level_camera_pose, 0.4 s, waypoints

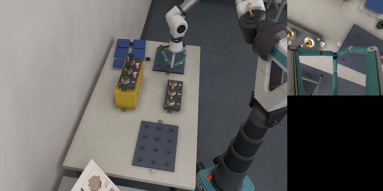R 185 1005 1135, 0 100 0, 22 0 97, 11, tips 0 -11 167, 10 6 167, -11 6 167. Base. Camera 1063, 1 74 67, 100 -2 0
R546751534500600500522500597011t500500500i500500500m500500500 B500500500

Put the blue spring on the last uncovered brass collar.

R546747510500600500562500578000t500504498i495497498m504497498
